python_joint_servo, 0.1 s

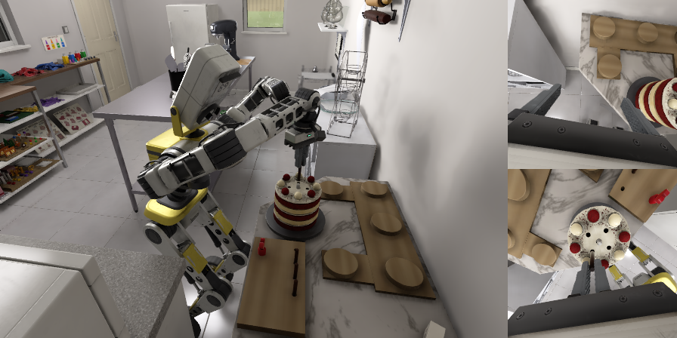R joints 123 4 -94 69 122 -101 -83, 427 29 219, 0 0 -100, -50 -86 0, 10. L joints 151 67 -115 130 -80 88 64, 374 261 198, 50 4 -87, 9 -100 0, 110. Torso joints 309. Base. Camera 602 -732 676, -35 77 -53, 91 41 0
right.servo_j([2.150, 0.066, -1.636, 1.196, 2.123, -1.755, -1.450])
right.gripper.move(0.010)
left.servo_j([2.630, 1.177, -2.002, 2.271, -1.396, 1.537, 1.121])
left.gripper.move(0.110)
torso.move(0.309)
base.move(0.000, 0.000, 0.000)

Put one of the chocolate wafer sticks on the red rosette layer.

right.servo_j([2.138, 0.072, -1.639, 1.218, 2.114, -1.741, -1.440])
right.gripper.move(0.009)
